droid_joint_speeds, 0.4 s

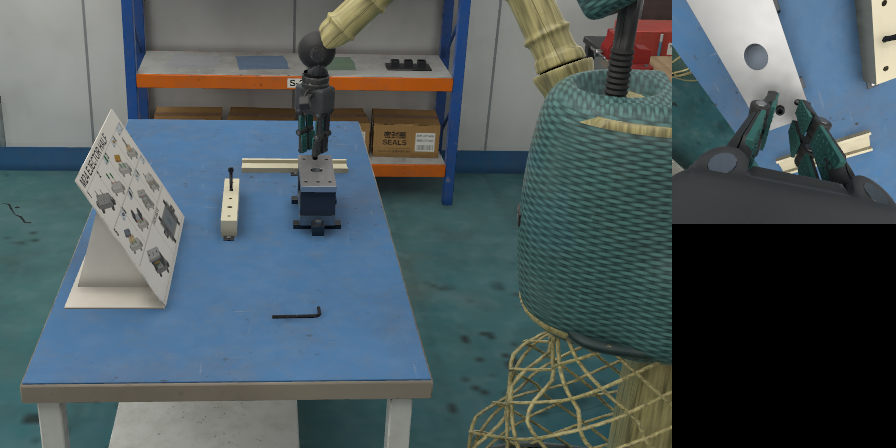R joints 154 19 4 112 -27 -45 131, 680 -310 148, 1 0 -100, 90 -44 1, 26. Torso joints 518. Base. Camera 320 1801 922, 13 -90 -42, -99 -16 3

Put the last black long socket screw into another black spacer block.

[-0.30, 0.09, 0.33, -0.50, -0.14, -0.33, -0.62, 0.77, 0.001, 0.000, 0.000, 0.000]
